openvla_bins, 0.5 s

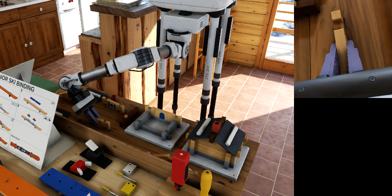R -236 106 1245, 59 80 14, -45 46 -76, 15. Base. Camera 750, 0 -86 -52

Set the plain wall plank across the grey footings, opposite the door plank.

166 96 95 128 130 129 1 128 128 128
